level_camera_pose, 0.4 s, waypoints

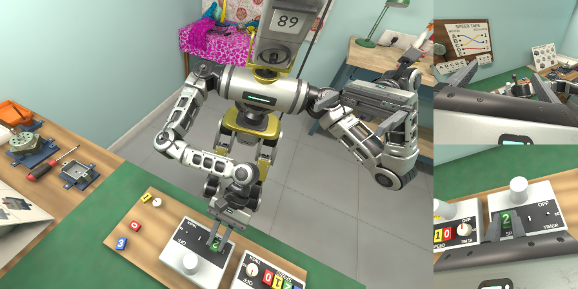R 42 580 150, -32 70 -64, -89 0 45, 21. L 275 234 295, -82 7 -56, -53 25 81, 110. Base. Camera 678, 6 75 66, 100 -8 0
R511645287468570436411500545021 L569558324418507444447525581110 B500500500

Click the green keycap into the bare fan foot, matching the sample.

R511646287468570436411500545000
